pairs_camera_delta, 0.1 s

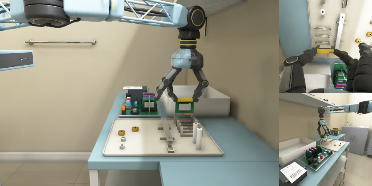R 170 12 865, -2 98 20, -100 -2 -1, 53, tips 0 -40 176, 30 108 169, 0 37 178, -30 107 170. Camera 321, 0 -98 -20

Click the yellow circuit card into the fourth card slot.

position x=-21 y=-23 z=+40 rotation rx=+0.0 ry=+0.0 rz=+0.2 grip=-15 thumb thumb_x=+0 thumb_y=+13 thumb_z=-3 index index_x=+0 index_y=-6 index_z=+3 middle middle_x=+0 middle_y=-20 middle_z=-5 ring ring_x=+0 ring_y=-3 ring_z=+1
